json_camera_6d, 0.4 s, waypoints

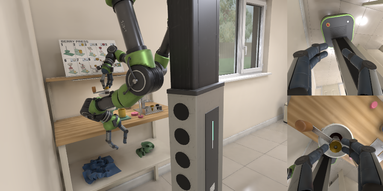R -254 -64 1118, -10 97 24, 35 -20 92, 30, tips 0 -24 146, 12 23 147, -12 23 147. L -119 243 833, 32 93 15, 80 -35 49, 34, tips 0 26 145, 12 -25 146, -12 -25 146. Base. Camera 1255, -7 -98 -18
{"right": {"position": [-0.254, -0.064, 1.118], "rotation": [-0.932, -0.173, 0.319, 0.350, -0.195, 0.916], "gripper": 0.030, "thumb": [0.000, -0.024, 0.146], "index": [0.012, 0.023, 0.147], "middle": [-0.012, 0.023, 0.147]}, "left": {"position": [-0.119, 0.243, 0.833], "rotation": [-0.510, 0.034, 0.859, 0.798, -0.354, 0.488], "gripper": 0.034, "thumb": [0.000, 0.026, 0.145], "index": [0.012, -0.025, 0.146], "middle": [-0.012, -0.025, 0.146]}, "base": [0.000, 0.000, 0.000]}

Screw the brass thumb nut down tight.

{"right": {"position": [-0.253, -0.064, 1.118], "rotation": [-0.945, -0.162, 0.283, 0.311, -0.190, 0.931], "gripper": 0.028, "thumb": [0.000, -0.022, 0.146], "index": [0.012, 0.020, 0.147], "middle": [-0.012, 0.020, 0.147]}, "left": {"position": [-0.119, 0.243, 0.832], "rotation": [-0.510, 0.034, 0.859, 0.798, -0.354, 0.488], "gripper": 0.034, "thumb": [0.000, 0.026, 0.145], "index": [0.012, -0.025, 0.146], "middle": [-0.012, -0.025, 0.146]}, "base": [0.000, 0.000, 0.000]}
